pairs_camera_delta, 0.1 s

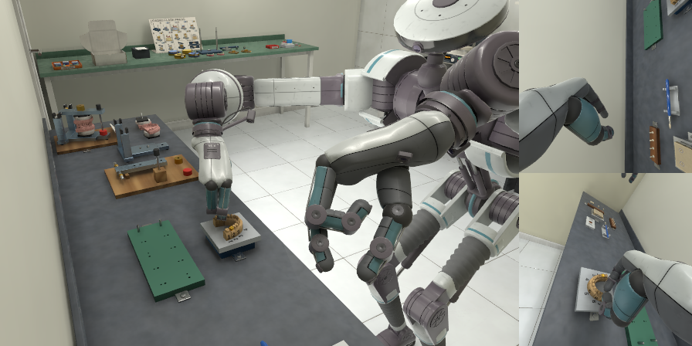R -85 90 869, 0 90 44, 9 43 -90, 0, tips 24 45 133, 27 69 136, 9 55 82. L 91 89 415, -24 93 -29, 96 19 -20, 10, tips 21 -36 153, 23 -80 155, 9 -55 93. Base. Camera 527, 0 -90 -44

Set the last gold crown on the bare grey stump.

R: position x=+0 y=+3 z=+2 rotation rx=+0.0 ry=+0.0 rz=-0.1 thumb thumb_x=+0 thumb_y=+3 thumb_z=-1 index index_x=+0 index_y=-2 index_z=-1 middle middle_x=+0 middle_y=+0 middle_z=+1 | L: position x=+0 y=+0 z=+0 grip=-1 thumb thumb_x=+0 thumb_y=+0 thumb_z=+0 index index_x=+0 index_y=+0 index_z=+0 middle middle_x=+0 middle_y=+0 middle_z=+0 | base forward=+0 left=+0 turn_left=+0.0
